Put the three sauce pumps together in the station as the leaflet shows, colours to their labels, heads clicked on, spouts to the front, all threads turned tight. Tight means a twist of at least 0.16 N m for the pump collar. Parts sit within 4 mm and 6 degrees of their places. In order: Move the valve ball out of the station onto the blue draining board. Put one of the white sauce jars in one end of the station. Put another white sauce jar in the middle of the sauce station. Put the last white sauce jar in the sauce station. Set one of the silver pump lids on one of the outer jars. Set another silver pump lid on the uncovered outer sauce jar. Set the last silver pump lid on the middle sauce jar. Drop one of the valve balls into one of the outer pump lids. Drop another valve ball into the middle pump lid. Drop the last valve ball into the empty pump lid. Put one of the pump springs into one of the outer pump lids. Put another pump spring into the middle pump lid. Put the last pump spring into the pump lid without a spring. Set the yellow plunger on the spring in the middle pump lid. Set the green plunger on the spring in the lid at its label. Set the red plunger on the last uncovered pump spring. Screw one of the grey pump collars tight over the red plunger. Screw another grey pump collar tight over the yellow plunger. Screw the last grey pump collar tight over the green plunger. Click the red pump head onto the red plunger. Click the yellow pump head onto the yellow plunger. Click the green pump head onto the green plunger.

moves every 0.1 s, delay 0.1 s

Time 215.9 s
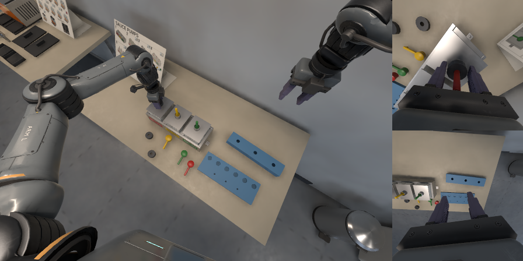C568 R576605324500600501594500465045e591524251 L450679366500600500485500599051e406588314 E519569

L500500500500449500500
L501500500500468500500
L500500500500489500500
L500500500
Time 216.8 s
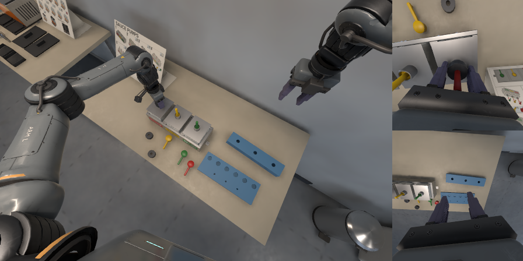C568 R576606324500600501594500465045e591524251 L450679366499600500440500580042e406588314 E519569

hold
L500500500500504500492
L500500500500523500500
L500500500500543500500
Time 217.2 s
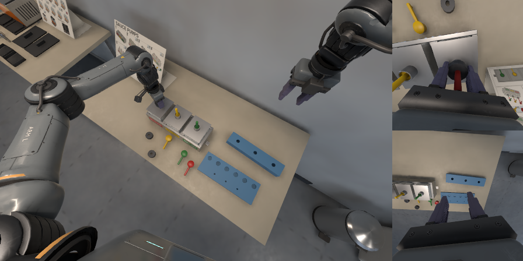C568 R576606324500600501594500465045e591524251 L450679366499600500446500584042e406588314 E519569

L500500500500551500500
L500500500500553500500e500488503
L500500500500553500500
L500500500500552500500
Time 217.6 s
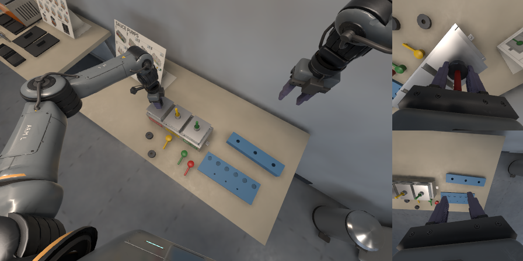C568 R576605324500600501594500465045e591524251 L450679366500600500520500598042e406583315 E519569

L501500501500552500500
L501500501500553500500
L500500501500553500500
L500500501500553501500
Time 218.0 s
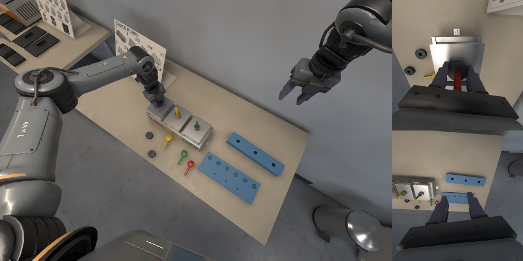C568 R576605324500600501594500465045e591524251 L450679366500600500585500553042e406580316 E519569

L500500501500553501500
L500500501500553500500e504488503
L501500501500553500500
L501500501500553501500
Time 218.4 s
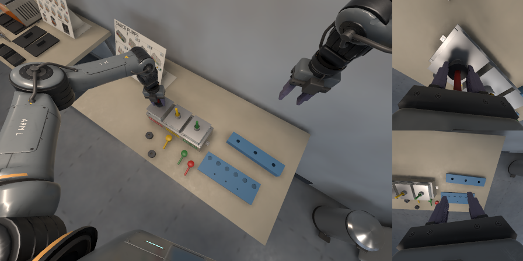C568 R576605324500600501594500465045e591524251 L450680366500600500597500475042e408576317 E519569

L501500501500553501500
L501500501500553500500
L501500501500553500500
L501500501500553500500
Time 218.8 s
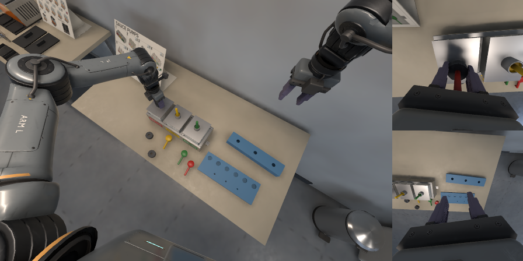C568 R576606324500600500594500465045e591524251 L450680366499600500549500413042e410572318 E519569

L501500501500553500500e504493501
L502500501500550500500
L500499501500533500490
L499499502500513500493
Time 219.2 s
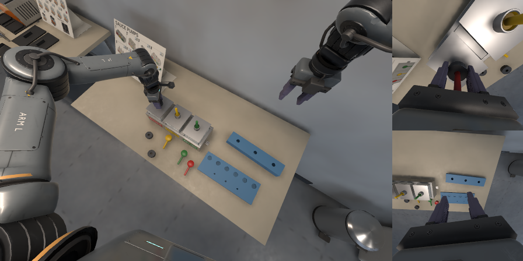C568 R576605324500600500594500465045e591523251 L450679366499600500480500402043e411568318 E519569

hold
L500499502501501500492
hold
hold
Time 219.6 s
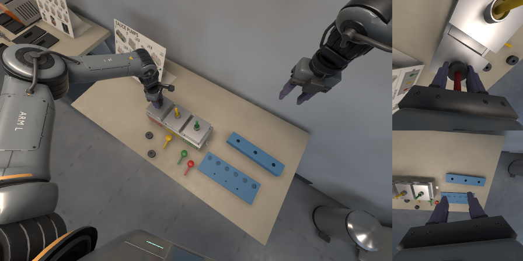C568 R576605324500600500594500465045e591523251 L450679366499600500474500403042e411568318 E519569

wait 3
L500499502501507500500
L500499502500513500500
L500499502500511500500
hold
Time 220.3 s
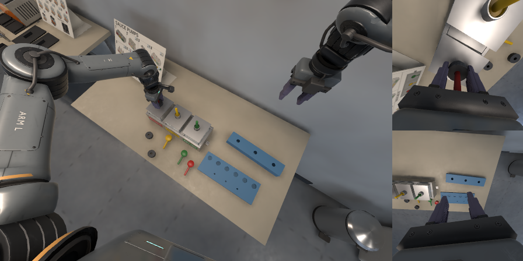C568 R576605324500600500594500465045e591523251 L450679366499600499466499406042e412568318 E519569

hold
L501499502501504500512
hold
hold
hold
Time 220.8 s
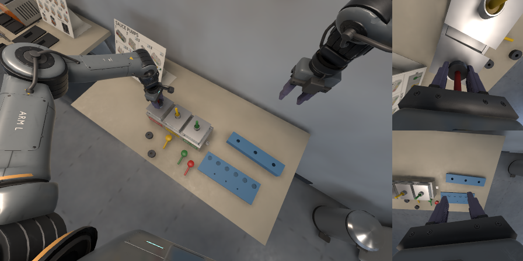C568 R576605324500600500594500465045e591523251 L450679366499600500465500406045e412567318 E519569

hold
hold
hold
hold
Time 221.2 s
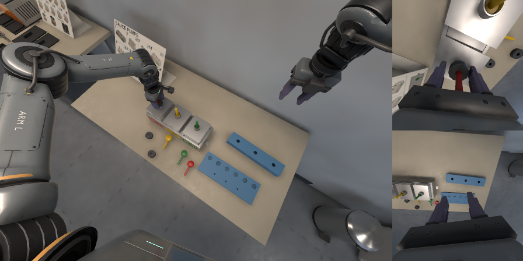C568 R576605324500600501594500465045e591523251 L450679366499600500462500407054e412567318 E519569

hold
L499487500
L499473500
L500465501
L500464499499499500511
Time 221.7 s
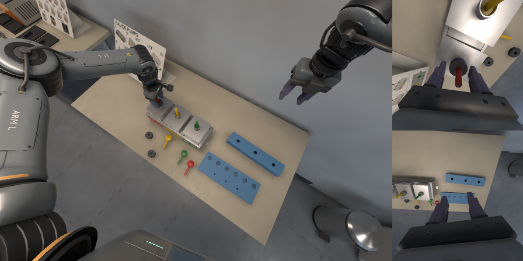C568 R576605324500600501594500465045e591523251 L450671366499600501462500407054e409562317 E519569

L498467495499492500500
L494472491500484500500
L490483484500474500500
L488494480499466500500
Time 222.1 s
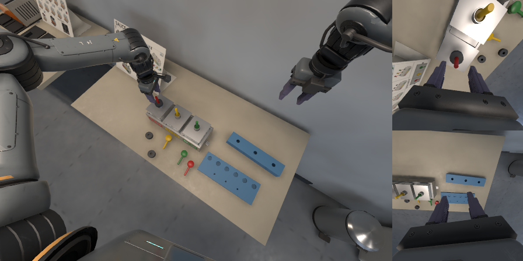C568 R576605324500600501594500465045e591523251 L448658364499600500479500402060e401556314 E519569

L487501478499463500500
L487506478500463500500
L486513477500462500500
L486520477500462500500
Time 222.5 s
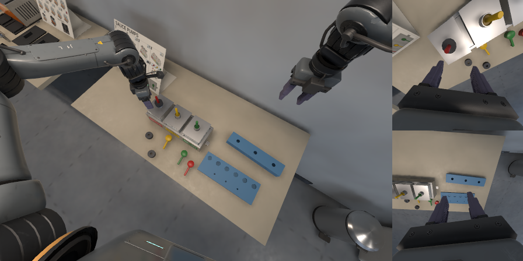C568 R576605324500600501594500465045e591523251 L442659354500600500534500406065e390560310 E519569

L487527478500462500500e484513492
L488534479500463500500
L487541479500463500500
L487546478500464499500
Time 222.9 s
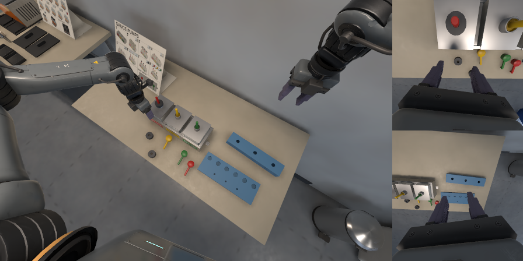C568 R576607324500600501594500465045e591524251 L436674344500600500580500440065e384569307 E519569

L488548479500466499500
L490549482500469500500
L492548485500473500500
L492545487500478500500
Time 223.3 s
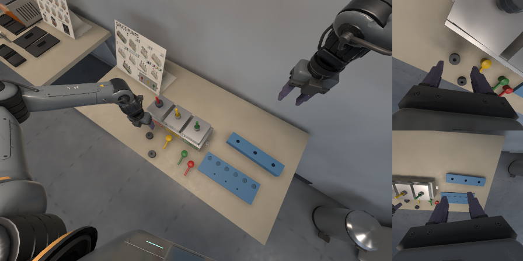C568 R576606324500600501594500465045e591524251 L431695336500600499599500486065e383581304 E519569

L494536492501486500500e505516501
L498525496501493500500
L500512499
hold
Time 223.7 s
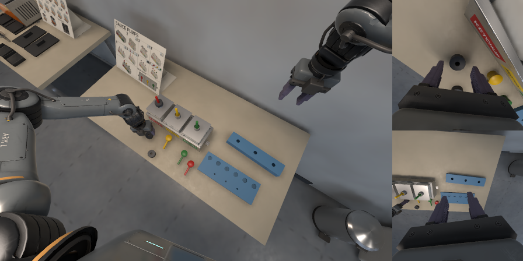C568 R576605324500600501593500465045e591523251 L429708333500600500600500505065e385585305 E519569

hold
hold
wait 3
L500509501500500500493
L500518501500500500490
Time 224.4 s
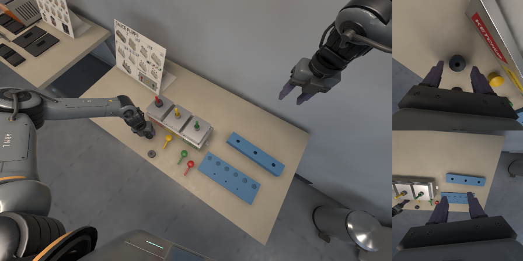C568 R576605324500600501594500465045e591524251 L429709333500600500600500505065e386586305 E519569

L500519500
L500515500
L500508500
L500502500
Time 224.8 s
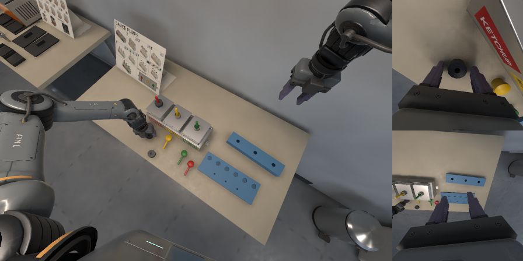C568 R576605324500600501594500465045e591524251 L429716333500600500600500505055e389590306 E519569

hold
L500500500500500500481
hold
hold
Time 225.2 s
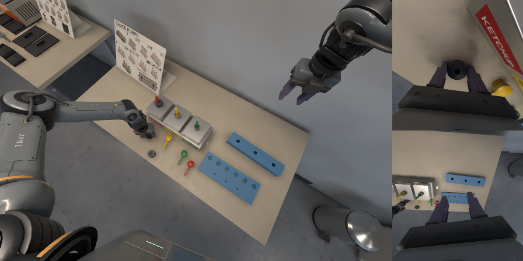C568 R576605324500600501594500465045e591524251 L429716333500600500600500505042e389590306 E519569

hold
hold
L500500500500500500490
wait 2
L500488500500494500500
L500475500500488500500
L502467502500478500500
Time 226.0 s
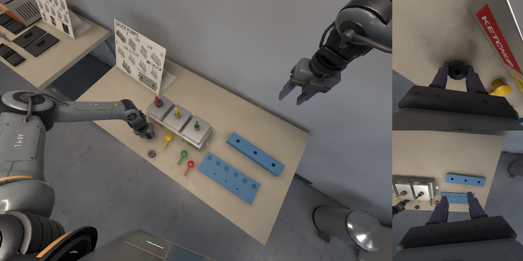C568 R576605324500600501594500465045e591524251 L429713333500600500599500511041e386588305 E519569

L506463503499469500500
L511461504499466500500
L513462505500465500500e497486501
L515464506500465500500
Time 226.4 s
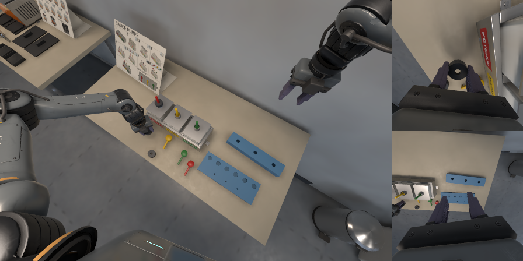C568 R576605324500600501594500465045e591524251 L433696334500600500584500554041e382582303 E519569

L518465507499465500500
L521466508499464500500
L523467509500464500500
L523468509500465501500
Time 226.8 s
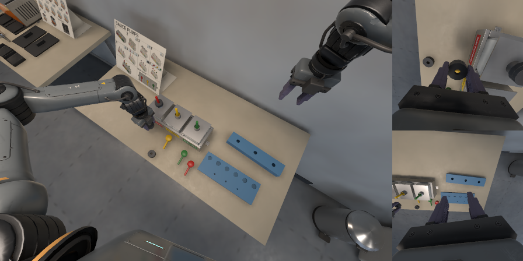C568 R576605324500600501594500465045e591524251 L441681337500600500543500590041e384578306 E519569

L524469510499465500500
L525470511499464500500e519486513
L526471510500464500500e523477515
Re500498501 L527471511500465500500e525471514
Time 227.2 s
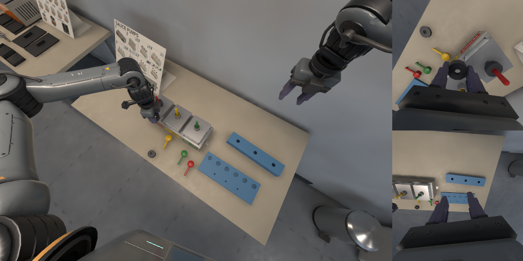C568 R576605324500600501594500465045e591523251 L452667342500600500491500600041e392572311 E519569

L528474512500465500500e527470513
L529475512500464500500e532470512
L531476512500465500500e533472510
L531480513500467500500e532479508
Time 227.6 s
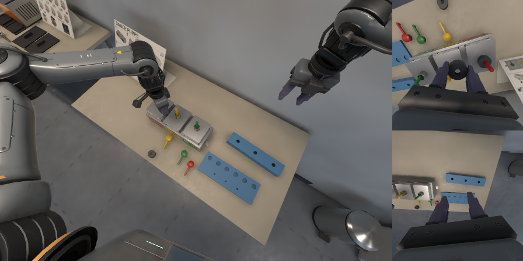C568 R576606324500600501594500465045e591524251 L465656347500600500441500581041e406560316 E519569

L529486511500469500500e530486506
L523493508500475500500e523489504
L514501505500483500500e516498503
L506503503500492499500e508503502
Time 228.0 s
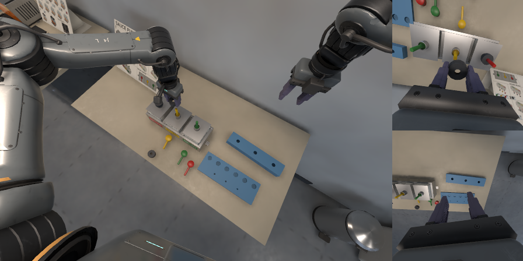C568 R576605324500600501594500465045e591523251 L476650351500600500413500550041e416555318 E519569

Le500501500
L500500500500500500500
hold
hold
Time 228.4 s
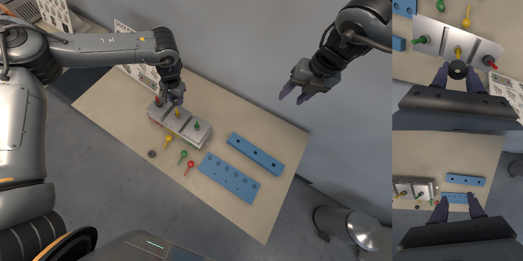C568 R576605324500600501594500465045e591523251 L477651351500600500411500546041e417555318 E519569

hold
hold
L497509494
L495518489
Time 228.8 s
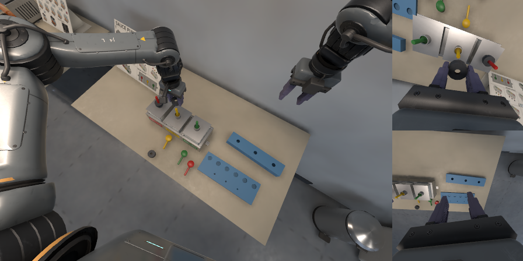C568 R576605324500600501594500465045e591523251 L476652350500600500411500546041e416555318 E519569

L496523491
L499522497
L501516501
L500512501
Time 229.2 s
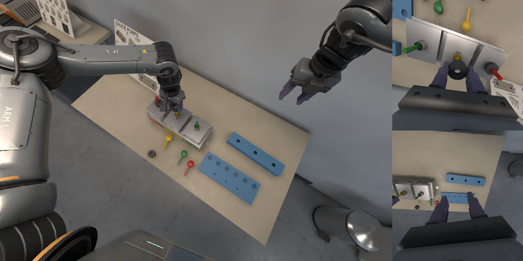C568 R576605324500600501594500465045e591523251 L475661348500600500411500546041e416560319 E519569

L500515500
L500521500
L500525500
L500526500e506512502
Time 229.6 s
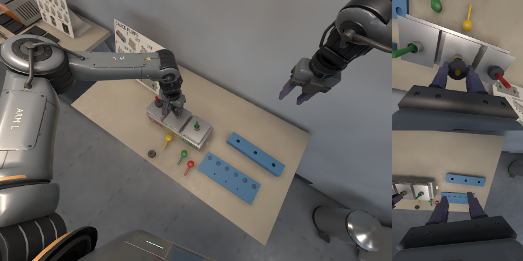C568 R576605324500600501594500465045e591523251 L475670348500600500411500546041e418566319 E519569

L500522500501499499500
L500516500
L499508500500500500500
hold
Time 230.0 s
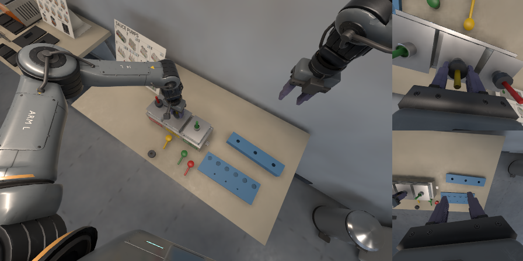C568 R576605324500600501594500465045e591524251 L475677348500600500411500545041e419569319 E519569

hold
L500504500500523500500
L500504500500546500500e507491501
L500504500500555500500e509488501
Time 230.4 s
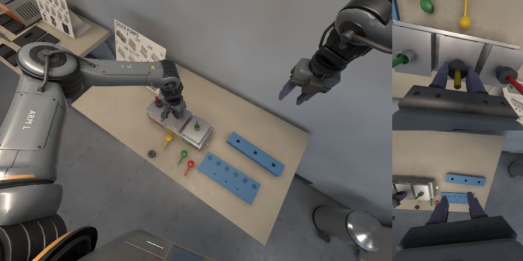C568 R575606324500600501594500465045e591524251 L475677348500600500431500572041e420567320 E519569

L500504500500556500500e504495501
L500504499500555500500e502501500
L500504499500555500500e502501500
L500504499500556500500e502501500
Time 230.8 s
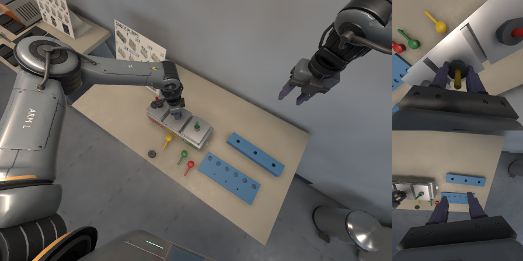C568 R576605324500600501594500465045e591524251 L475677348500600500507500600041e421565320 E519569

L500504499501556500500e501500500
L500504499500556500500e499503501
L500504499501555500500e500502500
L500504499501555500500e500502500
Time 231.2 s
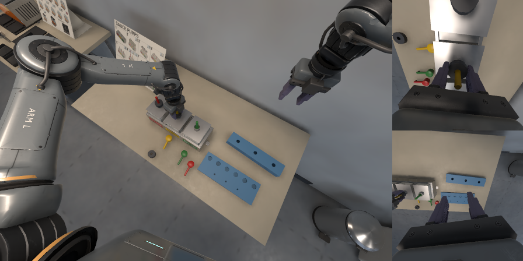C568 R576606324500600501594500465045e591524251 L475677348500600500579500561041e422565320 E519569

L500504499501556500500e499503500
L500504499501556500500e499503500
L500504499501556500500e499503500
L500504499501556500500e498504500
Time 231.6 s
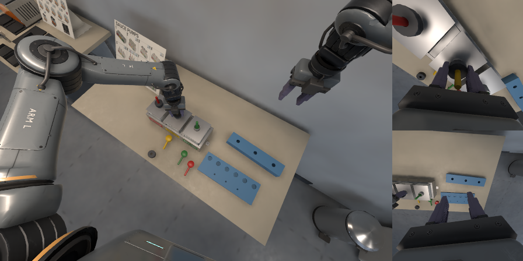C568 R576606324500600501594500465045e591524251 L475677348500600500598500482041e422565320 E519569

L499504499501555500500e499501500
L499504499501555500500e499501500
L499504499500556500500e501501500
L499504499500556500500e498502501
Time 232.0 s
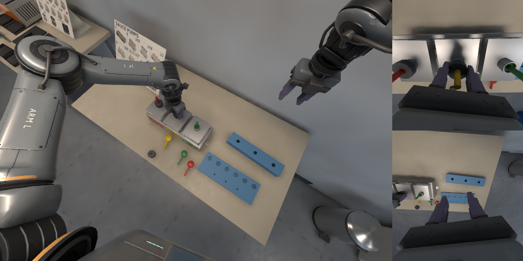C568 R576605324500600501594500465045e591523251 L476677348500600500552500415041e422565320 E519569

L499504499501555500500e497504500
L499504499500555500500e501501500
L499504499500555500500e501501500
L499504499500555500500e502500500
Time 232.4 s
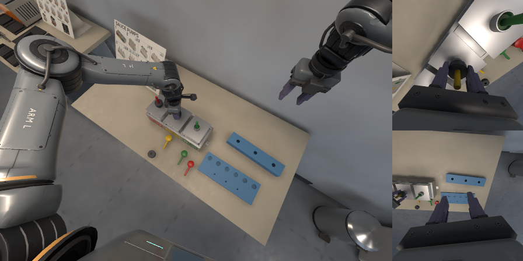C568 R576605324500600501594500465045e591523251 L476677348500600500472500404041e422564320 E519569

L499504499500552500500e505496500
L499504500500533500500e503495501
Le501499501
hold
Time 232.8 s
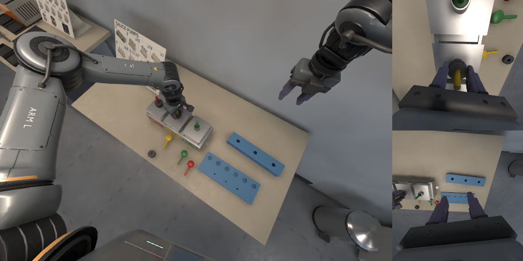C568 R576606324500600501594500465045e591524251 L475678348500600500430500429041e423564320 E519569

hold
L499504499500500500510
hold
hold
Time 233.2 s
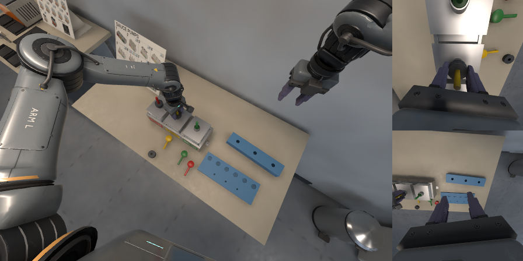C568 R576607324500600501594500465045e591524251 L475679348500600500430500429049e423564320 E519569

hold
L500499501500497500500
L500499501500477500500
L500500500500456500500
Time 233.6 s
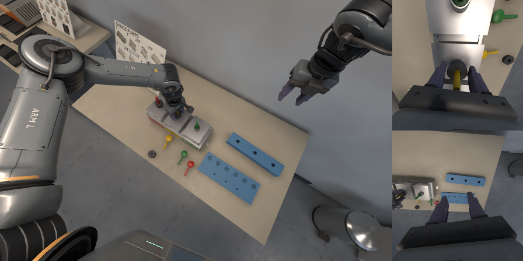C568 R576606324500600501594500465045e591524251 L475679348500600500441500419051e423566320 E519569

L500501499500447500500
L500500500500446500500
L500500500500445500500
L500500500500445500500
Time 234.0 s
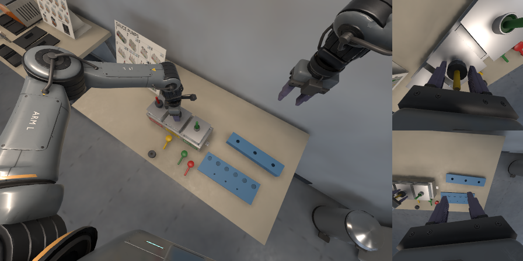C568 R576606324500600501594500465045e591524251 L475679348500600500519500402051e419572319 E519569

L500500500500446500500
L500500500500446500500e495509498
L500500500500445500500
L500500500500445500500
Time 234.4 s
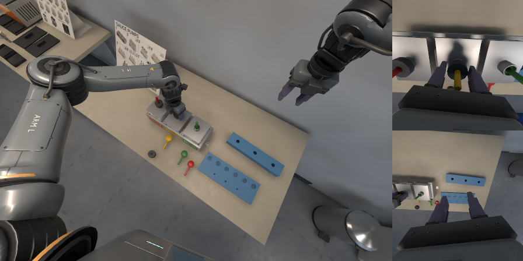C568 R576607324500600501594500465045e591524251 L475679348500600500586500449051e417577319 E519569

L500501500500445500500
L500501500500445500500
L500500500500446500500
L500500500500446500500e499507499
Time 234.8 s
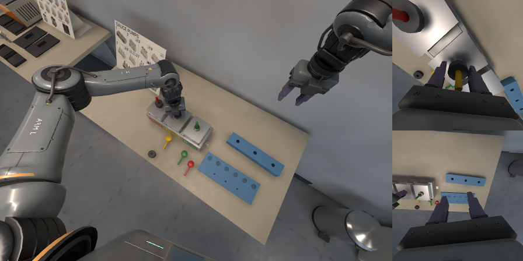C568 R576607324500600501594500465045e591524251 L475679348500600500596500529051e415582317 E519569

L500500500500445500500
L500500500500445500500
L500500500499446500500e500502499
L500500500499446500500
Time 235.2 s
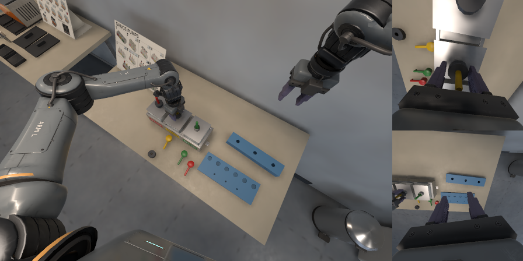C568 R576607324500600501594500465045e591524251 L475679348500600500542500591051e415585317 E519569

L501499501500445500500e501497501
L499501499500445500500
L500500500500445500500e500499500
L500501500500446500500e500498500
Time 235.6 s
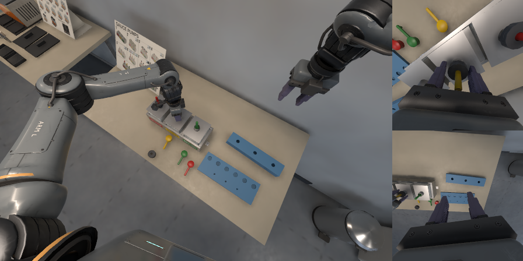C568 R576606324500600501594500465045e591524251 L475679348500600500461500592051e414585317 E519569

L501499501500445500500
L499500500499449500500e500499500
L499500499500469500500
L500500500500489500500
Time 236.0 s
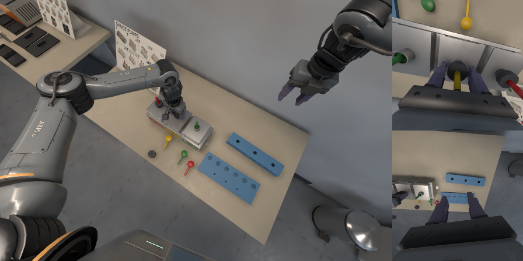C568 R576607324500600501594500465045e591524251 L475679348500600500412500547051e415584317 E519569

hold
L500500500500500500485
hold
hold
hold
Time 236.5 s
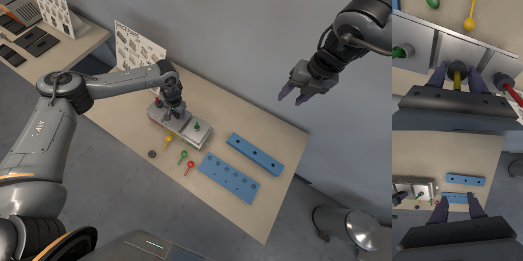C568 R576607324500600501594500465045e591524251 L475679348500600500411500545045e415585317 E519569

hold
hold
L500500500500504500500
L500500500500523500490
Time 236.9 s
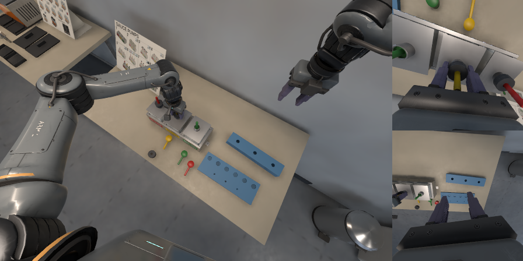C568 R576607324500600501594500465045e591524251 L475679348500600500411500546043e415585317 E519569

L500500500500543500500
L501500500500552500500e504489503
L501500500500554500500
L501500500500554500500
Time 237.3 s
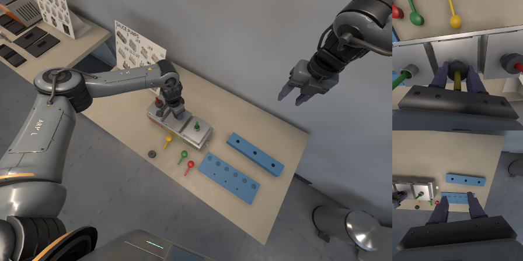C568 R576607324500600501594500465045e591524251 L475680348500600500456500590043e416581318 E519569

L500500499500554500500e503489502
L500500499500554500500
L501500500500554500500e505486502
L501500500500554500500
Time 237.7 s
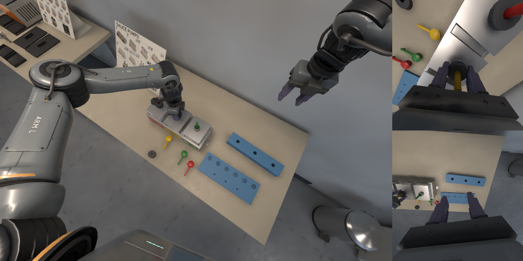C568 R576607324500600501594500465045e591524251 L475680348500600500536500593043e418576319 E519569

L501500500501554500500
L500500499501554500500
L500500499500554500500e505488501
L500500500500554500500
